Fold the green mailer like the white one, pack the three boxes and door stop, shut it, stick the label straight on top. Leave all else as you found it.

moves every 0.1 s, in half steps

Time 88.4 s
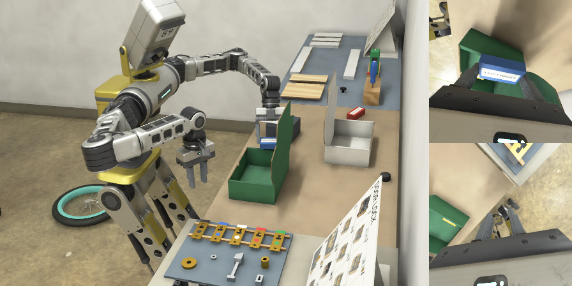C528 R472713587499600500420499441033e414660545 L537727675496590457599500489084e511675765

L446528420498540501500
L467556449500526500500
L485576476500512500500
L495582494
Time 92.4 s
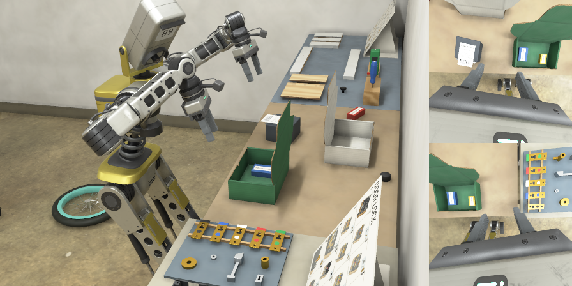C528 R487673587534594495485500401055e417649548 L526673705531594484452501412069e500655777

L500500500498500501497
L500500500500500500497
L500500500500500500497
L500500500500500500497
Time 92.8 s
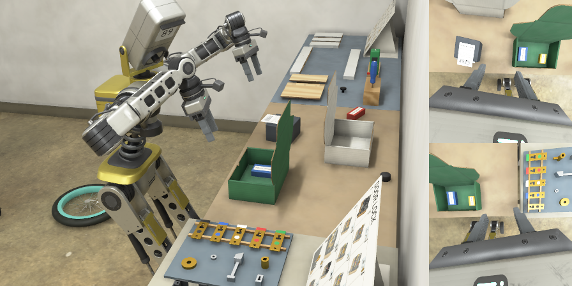C528 R487673587534594495485500401055e417649548 L526673705530594484452500412061e500655777

L500500500500500500497
L500500500500500500497
R500496500 L500496500500500500497
R500484500e497484500 L500484500500500500497e500484500
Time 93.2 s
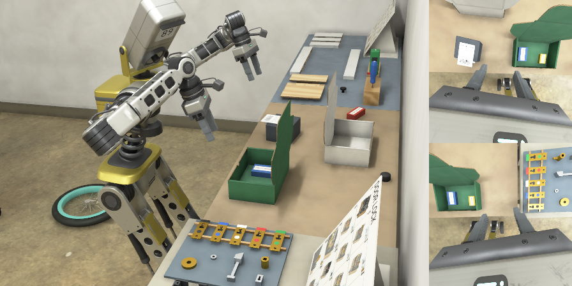C528 R487672587534594495485500401055e417649548 L526673706530594484452500412055e500655777

R500468500e497468500 L500468500e500468500
R500456500e500460500 L500456500e502458499
R500452500e501458502 L500454500e503458497
R500458500e500460500 L500458500e502460499
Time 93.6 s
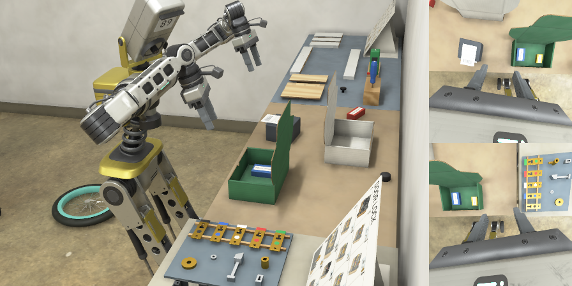C528 R487662587534594495485500401055e417641548 L526663706530594484452501412055e500647777

R500462500e499462498 L500462500e500460500
R500460500e499460498 L500460500e500458500
R500458500e500458500 L500458500e502458499
R500460500e497460500 L500460500e500458500
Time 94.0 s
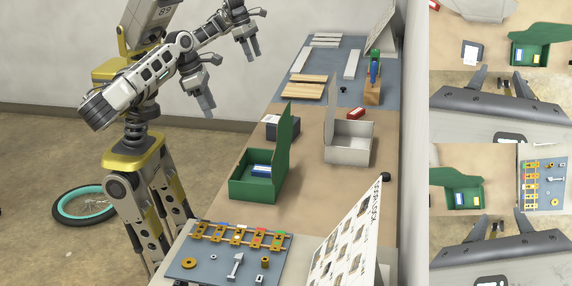C528 R487653587534594495485500401055e417632548 L526654706530594484452501412055e500638777

R500472500e496466498 L500472500e498464501
R500486500e496480498 L500486500e498478504
hold
hold
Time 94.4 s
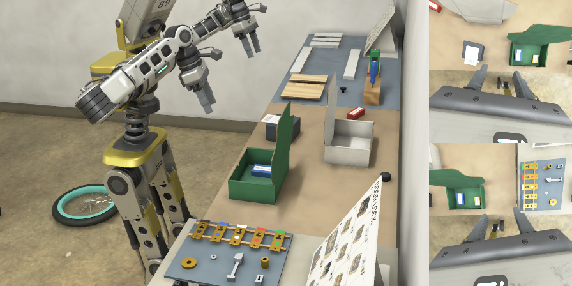C528 R486651587534594495485500401055e417627548 L526651706530594484452501412055e500633777

hold
hold
hold
B501500496
R500500500 B502500487
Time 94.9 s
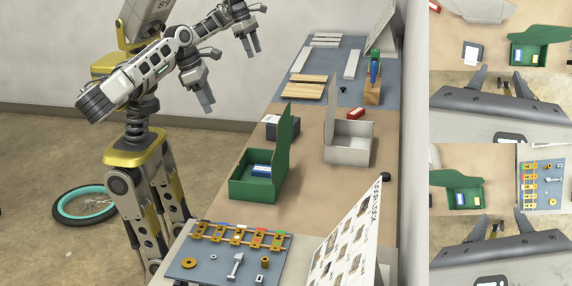C528 R486650587534594495484500401055e416627548 L527651705530594484451500413055e500633777

B504500477
L500500497 B505500467
R499500498 B507500458
B509500450
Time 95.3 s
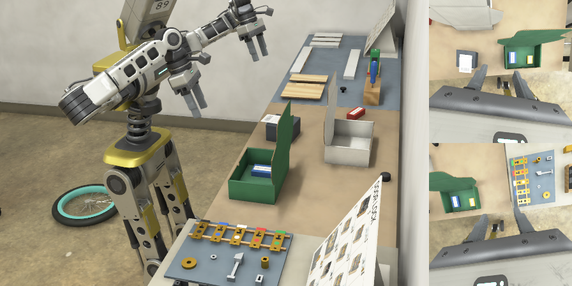C528 R478650579533594491474500404055e406627548 L532651691528594481442500418055e511633768

B510499443
B511499436
R499500498 L499500498 B511499431
B512499427
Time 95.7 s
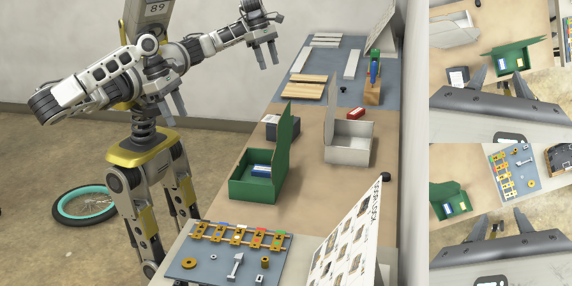C528 R462651567530594485455500411055e386627551 L537651666524594475427500432055e532633746

B513499423
B514499421
R499500498500502500500 B513499420
B513499421
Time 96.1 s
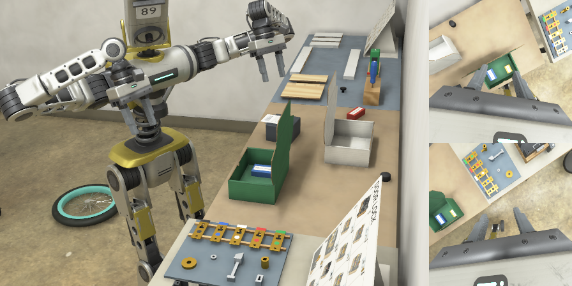C528 R442651558526594479437500423055e362627560 L537651639518594471414500449055e550633715

B513499423
B512499427
B511499431
R501500502 B511500436
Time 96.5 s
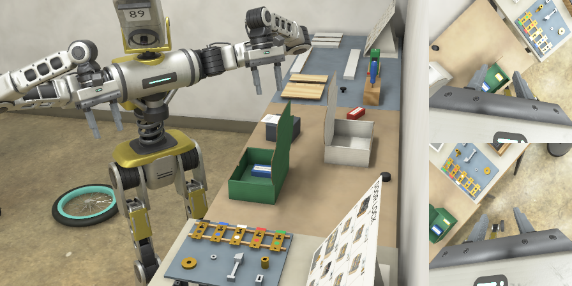C528 R417650553520594472419500441055e342627573 L529651608510594467404501472055e561633682

B510500442
B509500450
B507500458
B505500467
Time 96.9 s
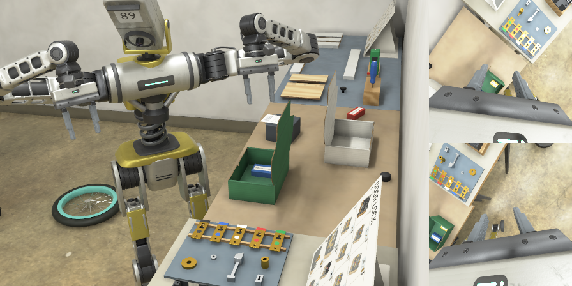C528 R403651553516594470411500454055e330627585 L522651592505594466401501486055e563633658

B504499476
R503500500500498500500 L501500502 B503500486
L501500502
hold
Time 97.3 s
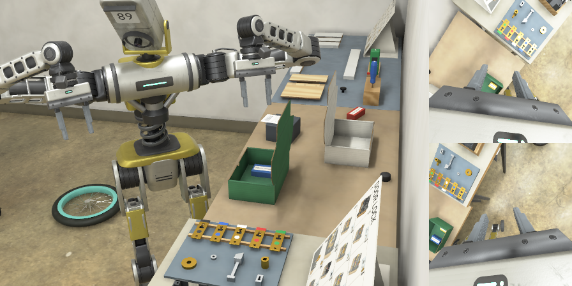C528 R400651553515594469410500456055e327627589 L519651588504594466401501490055e564633650

hold
hold
R499500498
hold
hold
